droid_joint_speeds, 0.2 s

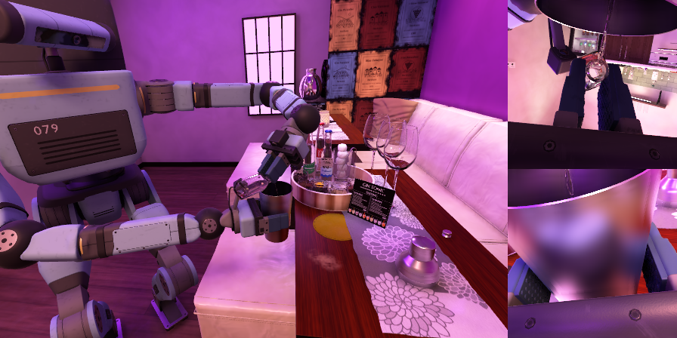R joints 52 -14 -73 57 -160 -1 -155, 615 353 865, 40 91 0, 91 -40 0, 75. L joints 83 65 -88 96 135 -57 -68, 618 326 981, 11 -80 -59, 99 14 0, 15. Torso joints 217. Camera 1031 -8 1207, -76 54 -37, 60 80 -6

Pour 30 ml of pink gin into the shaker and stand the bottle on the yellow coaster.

[0.00, 0.00, 0.00, 0.00, 0.00, 0.00, 0.00, 0.30, 0.00, 0.00, 0.00, 0.00, 0.00, 0.00, 0.00, 1.00, 0.000]
